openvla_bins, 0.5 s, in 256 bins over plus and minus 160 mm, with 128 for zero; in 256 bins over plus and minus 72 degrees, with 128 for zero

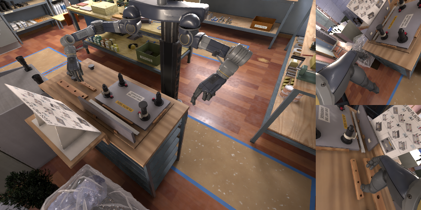R -533 -198 1063, 5 66 75, 23 72 -65, 59, tips 15 10 124, 24 84 125, 6 84 126, -10 40 66, -21 39 60. L 222 -35 739, 4 66 75, 92 -32 24, 96, tips 15 12 123, 23 -106 124, 6 -106 125, -10 -40 66, -22 -39 60. Base. Camera 1605, -4 -67 -75

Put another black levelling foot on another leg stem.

57 108 178 127 119 118 156 128 128 128 128 128 128 128 128 128 128 128 128 128 128 128 128 128 128 128 128 128 255 128 128 128 128 128 128 128 128 128 128 128 128 128 128 128 128 128 128
